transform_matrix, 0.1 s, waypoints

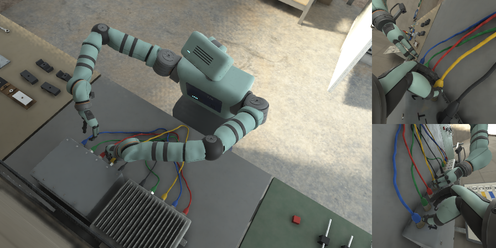R 566 -312 102, 47 -7 -88, 15 99 0, 34, tips 13 16 105, 20 63 105, 5 62 105. L 585 -170 59, 25 -3 -97, 12 99 0, 12, tips 13 -26 104, 20 -51 105, 6 -50 105. Base. Camera 877 270 1141, -49 -22 -85, -54 84 9
right matrix: -0.868 0.149 0.474 0.566 0.132 0.989 -0.070 -0.312 -0.479 0.002 -0.878 0.102; gripper: 0.034; thumb: 0.013 0.016 0.105; index: 0.020 0.063 0.105; middle: 0.005 0.062 0.105
left matrix: -0.961 0.118 0.251 0.585 0.114 0.993 -0.031 -0.170 -0.253 -0.001 -0.967 0.059; gripper: 0.012; thumb: 0.013 -0.026 0.104; index: 0.020 -0.051 0.105; middle: 0.006 -0.050 0.105
base: 0.000 0.000 0.000

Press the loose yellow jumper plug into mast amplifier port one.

right matrix: -0.869 0.143 0.474 0.566 0.126 0.990 -0.069 -0.312 -0.479 0.000 -0.878 0.101; gripper: 0.035; thumb: 0.013 0.016 0.104
left matrix: -0.943 0.207 0.259 0.604 0.201 0.978 -0.052 -0.166 -0.264 0.003 -0.965 0.059; gripper: 0.000; thumb: 0.019 -0.067 0.078; index: 0.015 -0.026 0.093; middle: 0.004 -0.028 0.092
